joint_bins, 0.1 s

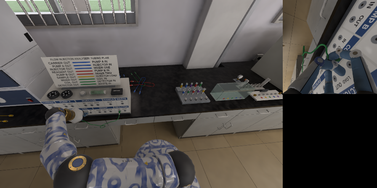R joints -96 68 -65 71 37 53 47, 427 521 118, 50 -2 -87, 86 -3 50, 13, tips 0 28 103, 8 0 126, -8 0 126. Torso joints 544. Base. Head -5 47. Camera 19 144 748, 68 -6 -73, -9 -100 0

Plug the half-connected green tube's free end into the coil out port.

132 130 132 127 130 126 127 21 128 128 128 128 128 128 128 128 128 128 128 128 128 128 128
